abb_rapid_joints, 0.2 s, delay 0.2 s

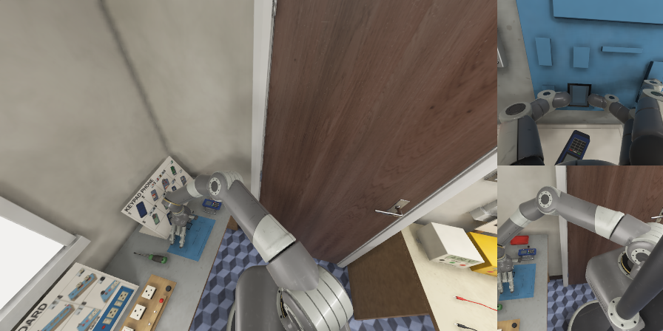R joints -30 82 36 64 -64 57 -104, 489 507 15, -2 0 -100, -95 30 2, 28, tips 0 -28 158, 30 115 165, 0 23 159, -30 111 168. Torso joints 909. Base. Camera 21 153 1000, 70 -3 -71, -5 -100 0
MoveAbsJ [-30.1,82.3,35.8,64.1,-64.2,56.6,-103.7], vmax, fine, tool0;
g_MoveTo 28.1;
Set_thumb [0.0,-28.0,157.6];
Set_index [30.3,115.1,165.0];
Set_middle [0.0,23.4,159.2];
Set_ring [-30.3,110.6,167.7];
Set_torso [908.6];
Set_base [0.0,0.0,0.0];

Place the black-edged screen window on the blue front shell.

MoveAbsJ [-30.0,80.7,35.6,65.6,-64.3,56.4,-102.9], vmax, fine, tool0;
g_MoveTo 24.7;
Set_thumb [0.0,-26.5,156.9];
Set_index [30.3,116.7,163.5];
Set_middle [0.0,21.9,158.7];
Set_ring [-30.3,110.9,167.8];
